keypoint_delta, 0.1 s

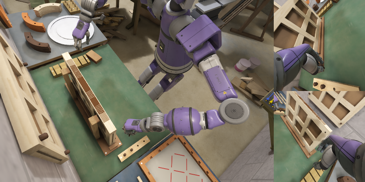R -206 676 675, 0 100 0, -49 0 -87, 44, tips 15 17 124, 24 76 125, 7 76 125, -10 40 66. L 93 830 224, -5 96 -26, 91 -6 -40, 7, tips 14 -34 124, 24 -55 126, 6 -56 125, -11 -42 58. Base. Camera 927, 13 85 50, 99 -15 0

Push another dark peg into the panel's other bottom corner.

R500500500502500504498500496t500500500i500501500r500500499 L476503545481490475496491472t502492498i499506498m500502499r500500500 B500500500
